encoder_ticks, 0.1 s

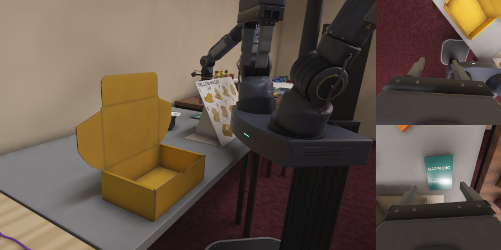R joints -71 -37 -135 87 -41 51 -16, 147 -665 114, 0 0 -100, -58 -81 0, 110. L joints -1 -13 -4 112 -21 81 0, 292 313 382, 0 0 -100, -1 -100 0, 70. Torso joints 574. Base. Camera 511 822 396, -17 -95 -28, -99 16 5
1237,1631,515,3043,1584,2626,1865,110,2040,1897,2005,3319,1807,2968,2047,70,574,0,0,2048

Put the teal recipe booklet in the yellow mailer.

1238,1593,525,3034,1543,2619,1887,110,2040,1897,2006,3319,1807,2968,2048,70,574,0,0,2048
